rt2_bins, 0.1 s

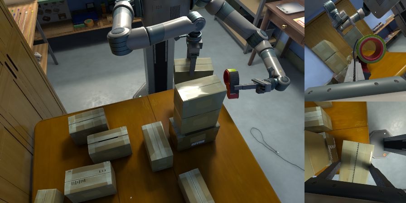R 485 19 300, 0 0 -100, -97 23 0, 104. L 594 256 179, -16 -99 0, -84 14 -52, 3. Base. Camera 1307 -359 1085, -63 12 -77, 24 97 -4

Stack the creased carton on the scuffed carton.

0 128 128 134 128 128 128 54 128 128 134 128 128 128 255 128 128 128
